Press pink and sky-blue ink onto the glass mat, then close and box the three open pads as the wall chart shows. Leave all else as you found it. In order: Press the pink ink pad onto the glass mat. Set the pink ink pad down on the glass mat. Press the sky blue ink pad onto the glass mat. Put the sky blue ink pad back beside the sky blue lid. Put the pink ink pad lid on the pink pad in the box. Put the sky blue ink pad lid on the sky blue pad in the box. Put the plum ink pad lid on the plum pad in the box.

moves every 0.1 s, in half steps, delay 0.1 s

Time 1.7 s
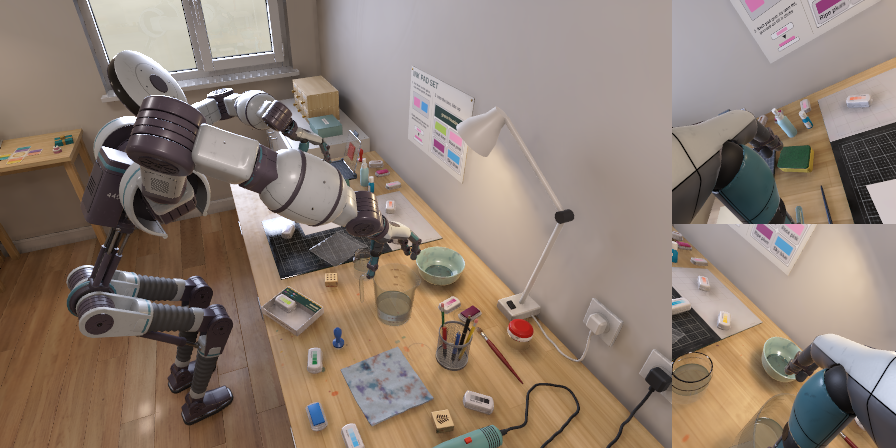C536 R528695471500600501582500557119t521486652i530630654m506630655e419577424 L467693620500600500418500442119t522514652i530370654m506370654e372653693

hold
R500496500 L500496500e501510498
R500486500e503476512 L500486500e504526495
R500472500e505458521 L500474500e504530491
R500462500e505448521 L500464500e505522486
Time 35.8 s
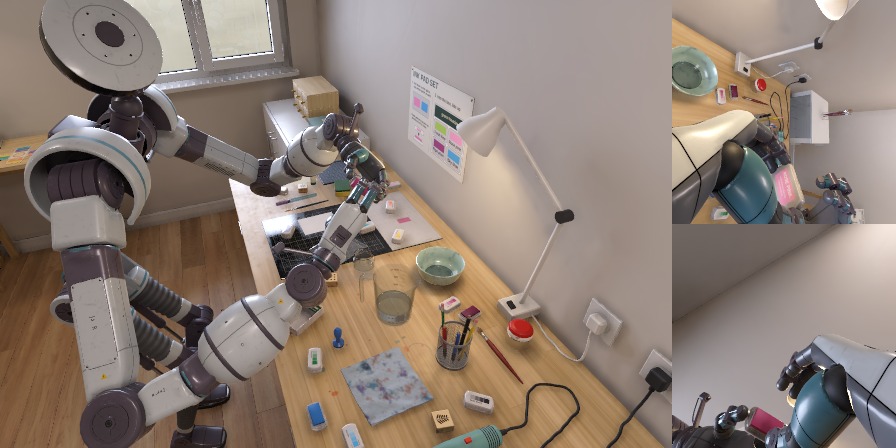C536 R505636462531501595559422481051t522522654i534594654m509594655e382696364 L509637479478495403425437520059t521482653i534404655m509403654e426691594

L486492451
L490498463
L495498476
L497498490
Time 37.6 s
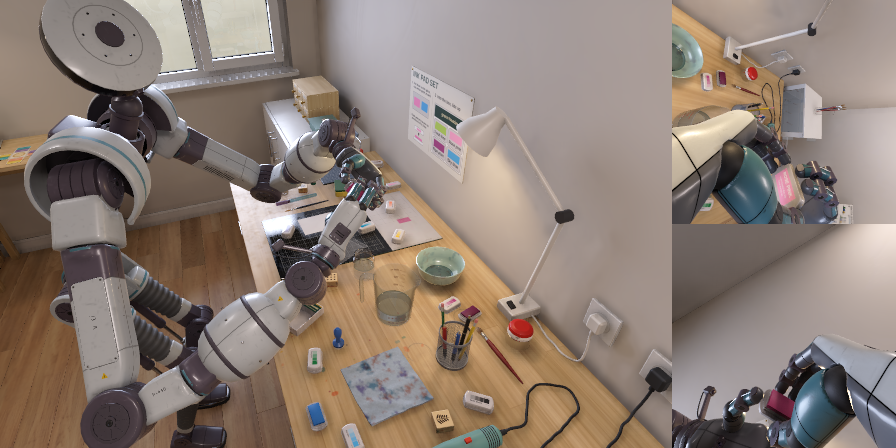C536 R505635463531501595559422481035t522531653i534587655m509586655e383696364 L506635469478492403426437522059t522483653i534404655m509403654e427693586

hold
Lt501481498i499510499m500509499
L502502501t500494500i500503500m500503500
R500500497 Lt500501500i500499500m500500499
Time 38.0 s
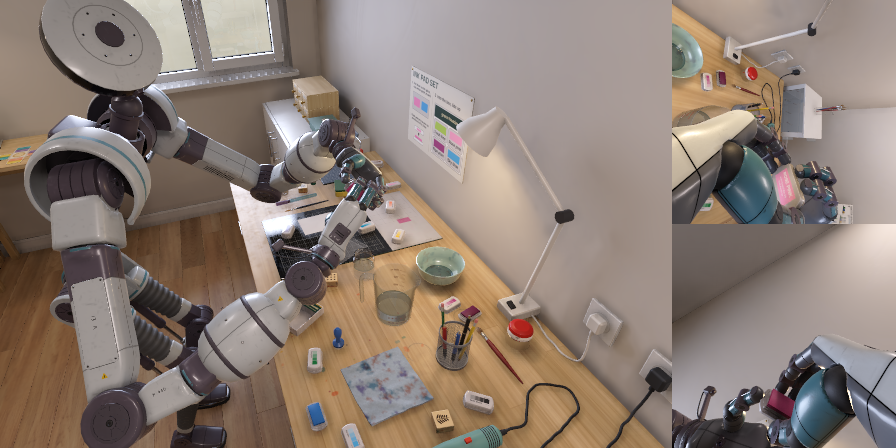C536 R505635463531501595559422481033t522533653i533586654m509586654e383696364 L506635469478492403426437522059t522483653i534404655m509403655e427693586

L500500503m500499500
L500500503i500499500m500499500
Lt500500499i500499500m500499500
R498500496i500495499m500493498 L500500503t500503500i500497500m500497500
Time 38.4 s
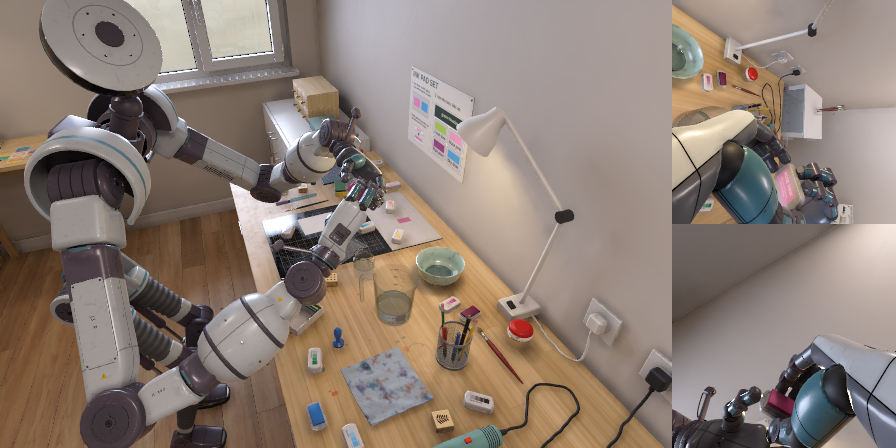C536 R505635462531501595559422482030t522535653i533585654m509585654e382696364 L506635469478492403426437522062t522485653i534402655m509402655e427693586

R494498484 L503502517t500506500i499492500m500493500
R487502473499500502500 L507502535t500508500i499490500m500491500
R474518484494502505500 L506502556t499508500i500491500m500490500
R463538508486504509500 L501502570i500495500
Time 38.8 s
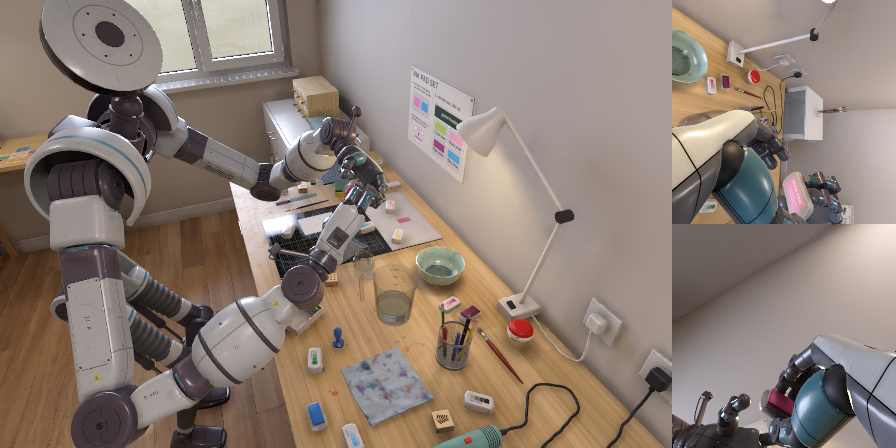C536 R503636458532502595560422482030t522535653i534585654m510585654e380694362 L507635475478492403426437522077t522491653i534393655m509394655e426693589

R457554536478506514500 L496500566t500502500
R456564557471508516500 L497500549
R460564562468506517500 L500500524
R462562559465502514500
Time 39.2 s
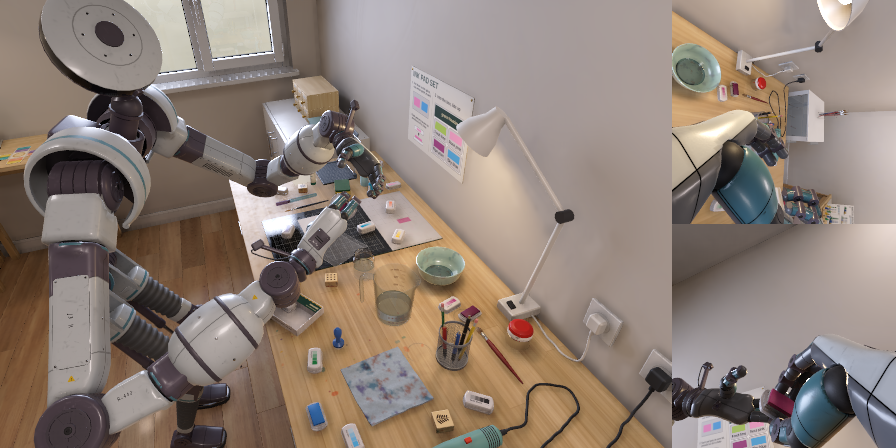C536 R494648467535522591567426492029t522535653i534585654m510585654e372685352 L506635487479492403426437522085t522495653i534390655m509389655e422693597

R462562559463500513500
R462562559463498513500
R462562556466498513500e562404468 L499500502
R463562555466498513500e559438486
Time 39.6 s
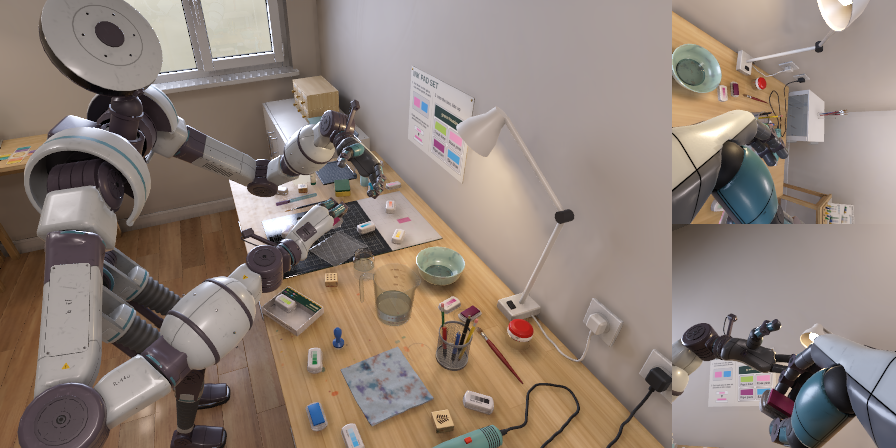C536 R486663480532548582573433511029t522535653i534585654m510585654e381664341 L506635487478492403426437522085t522495653i534390655m509389655e422693597

R462564559466496513500e559472503
R460566562466492513500e562496517
R459568564466490513500e567508526
R459570567466488513500
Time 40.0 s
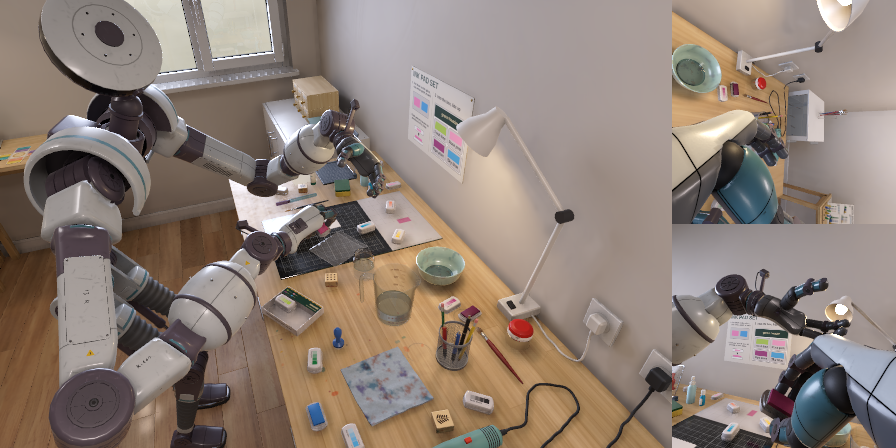C536 R477678492524568569578444528029t522535653i534585654m510584654e393658342 L506635487478492403426437522085t522495653i534390655m509389655e422693597

R462566566465486511500
R464562563466484510500
R467558560467482508500
R469556557465480507500
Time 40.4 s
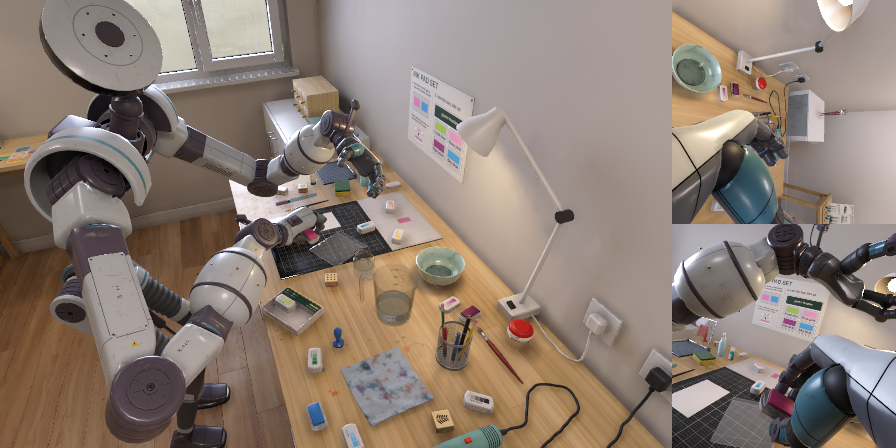C536 R468693506513585551577459549029t522535653i534585654m510584654e408663351 L506635487478492403426437522085t522495653i534390655m509389655e422693597

R471552553466480505500e580512560
R471548551468478504500e576510562
R473546547468478504500e574512565
R474544546468478504500e572512571
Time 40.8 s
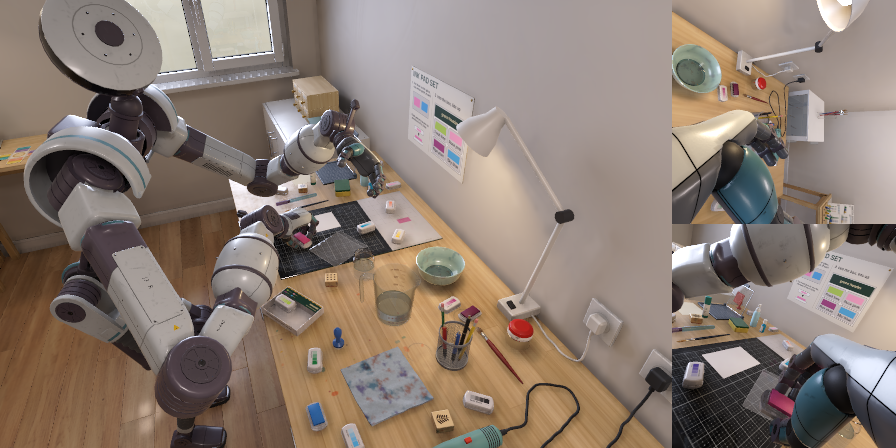C536 R460705516504595530569476568029t522535653i534585654m510584654e424667365 L506635487478492403426437522085t522495653i534390655m509389655e422693597

R476542547469478502500e569510575
R477546545470478501500e565510577
R479554539474480501500e551514569
R483560530479484502500e533516556
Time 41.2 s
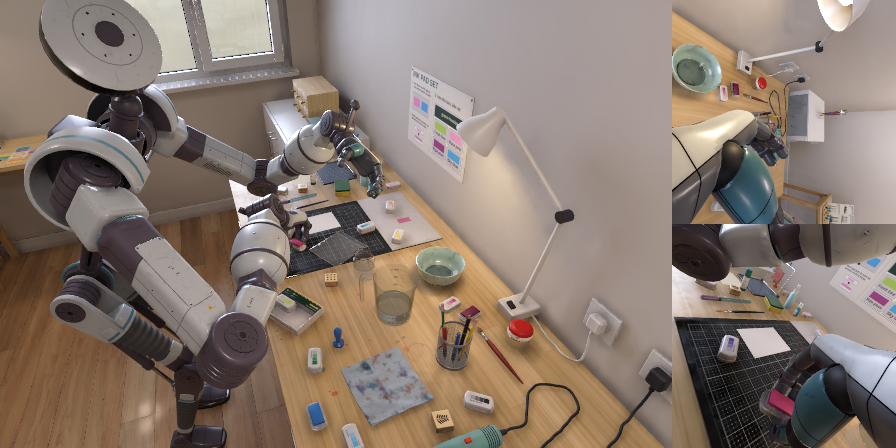C536 R455716525501600508556493582029t522535653i534585654m510584654e438670381 L506636487478492403426437522085t522495653i534390655m509389655e422693597

R490560517487490501500e511520535
R495558506e493522513
R497548500
R501534498
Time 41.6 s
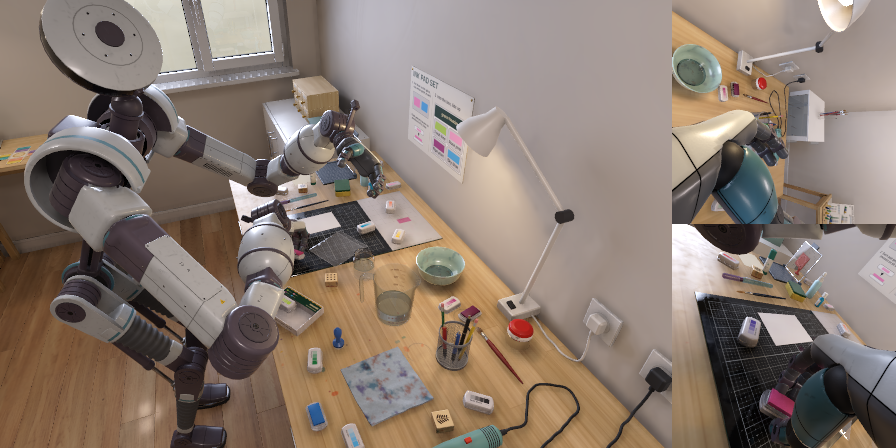C536 R453729528500600500551500586029t522535653i534585654m510584654e442674389 L506636487478492403426437522085t522495653i534390655m509389655e422693597

R500518500
hold
R501514498499500502500t501509498i500498499m499497500
Rt501505499i500499500m499499501
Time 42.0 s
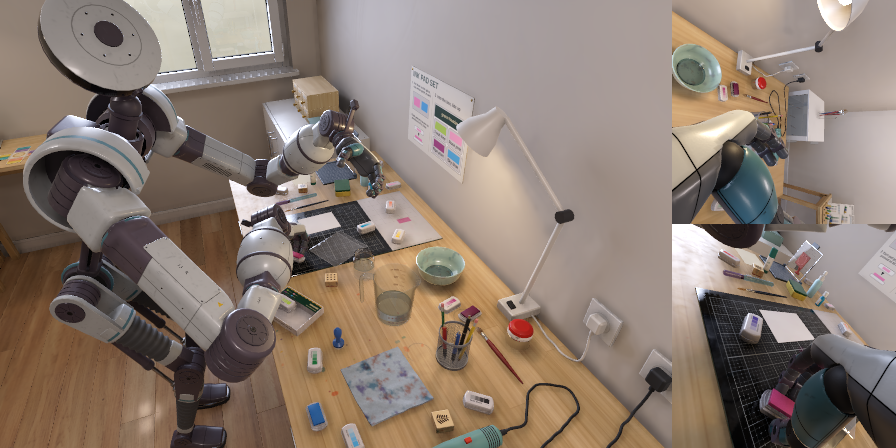C536 R453731528501600501551499586029t522534653i534584654m509583653e440676389 L506635487478492403426437522085t522495653i534390655m509389655e422693597

hold
hold
hold
L504502501
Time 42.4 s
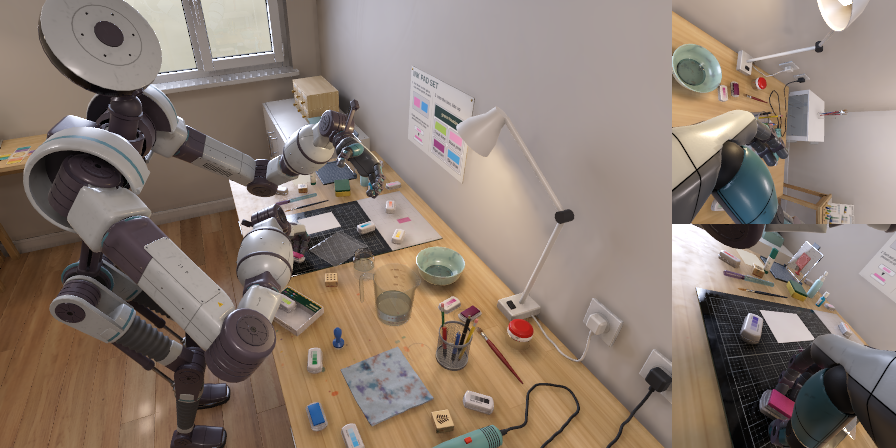C536 R453731528501600501551499586030t522533653i534584654m509583653e440676389 L506635487478492403426437522085t522495653i534390655m509389655e422693597

hold
hold
R501506498t500506499i500500501
R501500498t500502500i500499500m500499500 L502500501
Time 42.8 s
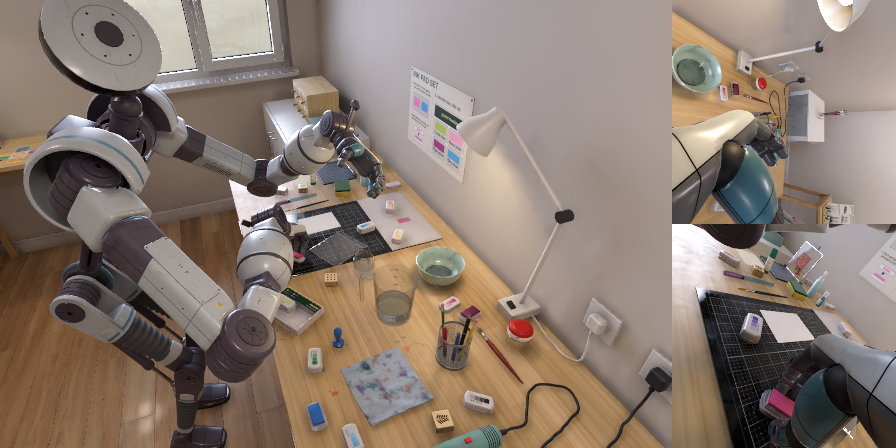C536 R453731528501600501551499586030t522533653i534584654m509584654e440676389 L506636487478492403426437522085t522495653i534390655m509389655e422693597

Rt500499500i500499500m500500499
R500502500i500500499m500500499
Rt500499500i500501500m500501500
Rt500499500i500502500m500501500
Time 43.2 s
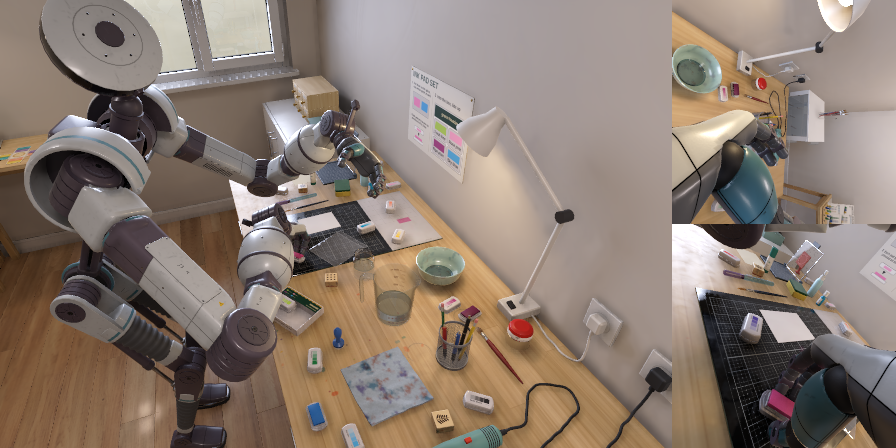C536 R453730528500600500551500586033t522531653i534584654m509584653e441676389 L507636487478492403426437522085t522495653i534390655m509389655e422693597

Rt500498500i500503500m500503500
Rt500494500i500506500m500506500
Rt500495500i500507500m500505501
R500496500t500499500i500502501m500501501
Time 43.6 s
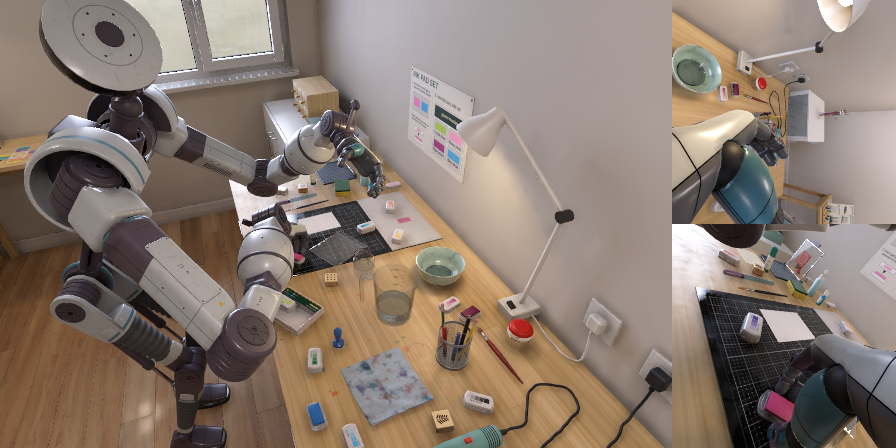C536 R453731528500600500551500586041t522527653i534589654m509589653e441676389 L507636487478492403426437522085t522495653i534390655m509389655e422693597

R501476498t499500500m500500501
R503454492i500498500
R510446465500504500500t500499500
R521448434500510500500e486450441
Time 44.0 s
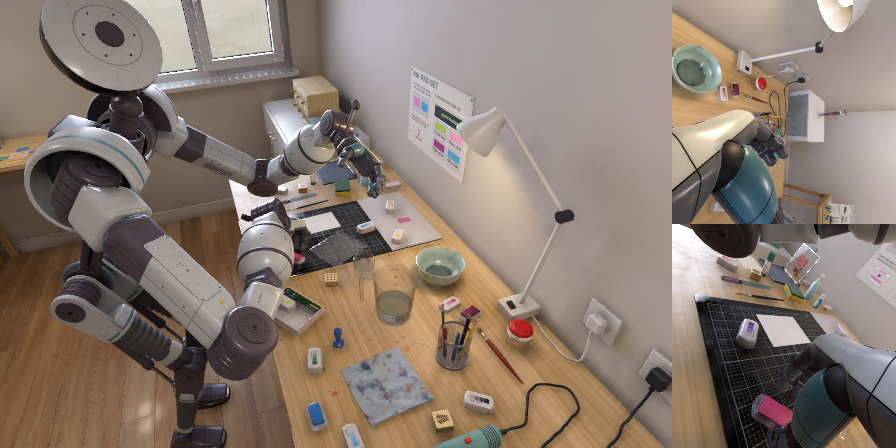C536 R453724527500600500551500586042t521527653i534589655m509589655e442674388 L507635487478492403426437522085t522495653i534390655m509389655e422693597

R525450414500512500500
R526452405500512500500
R527456404500512500500
R527460404500512500500
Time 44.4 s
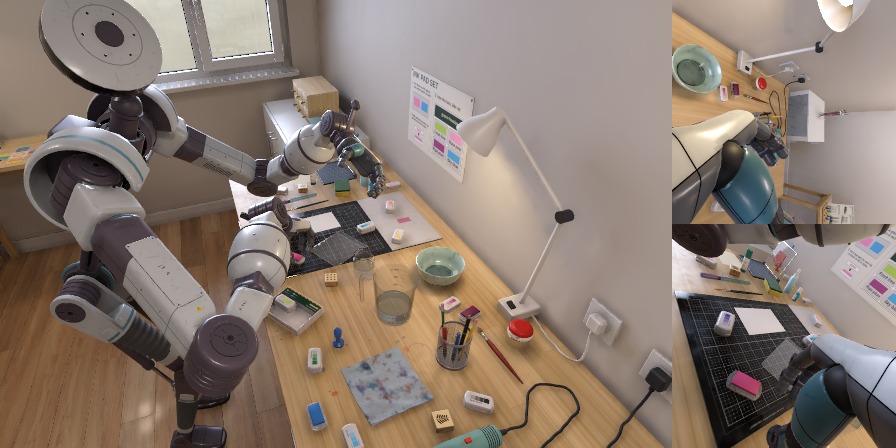C536 R459713508501600501559499581043t522526653i534589654m509590655e436663373 L507636487478492403426437522085t522495653i534390655m509389655e422693597

R527468404500512500500e445436423
R528478399500514500500e438436426
R524486394500514500500e428440429
R518492392500514500500e420444433
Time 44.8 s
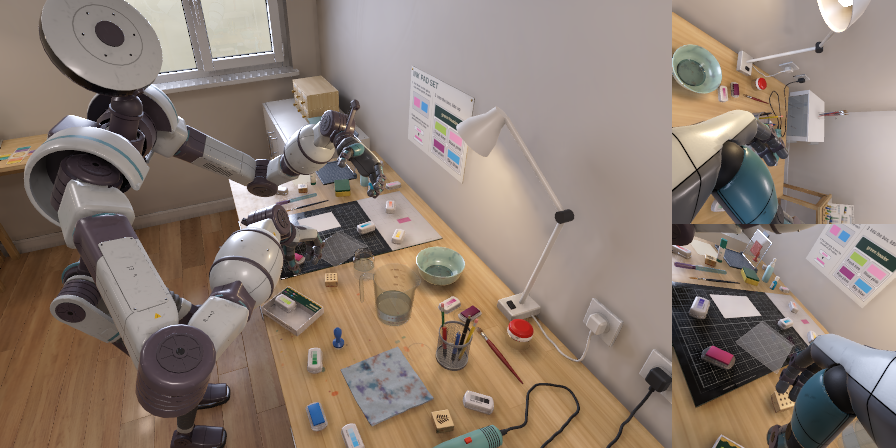C536 R466707487501600501566498575043t522526653i534589654m509590655e424650355 L507636487478492403426437522085t522495653i534390655m509389655e422693597

R516496393500514500500e417442438
R513496393500514500500
R508496393500514500500
R508496393500514500500
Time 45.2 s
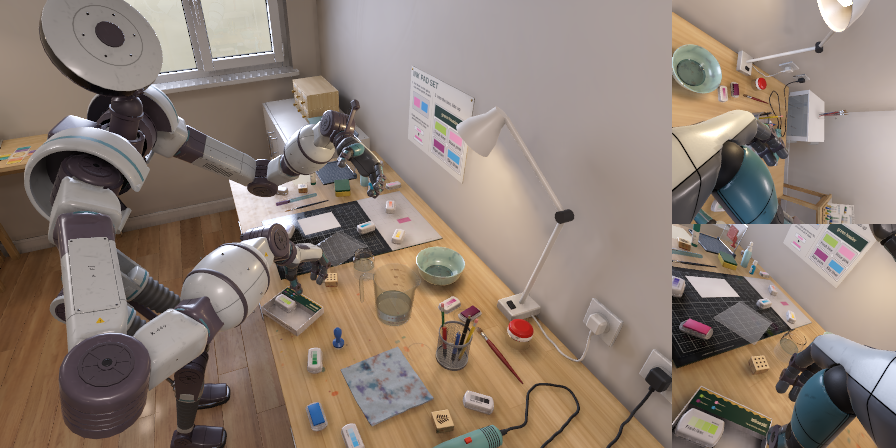C536 R470706463502600501574498568043t522526653i534589654m509590655e406637341 L507636487478492403426437522085t522495653i534390655m509389655e422693597

R508496393500514500500
R509498391500514500500
R509500391500514500500
R509502391500514500500
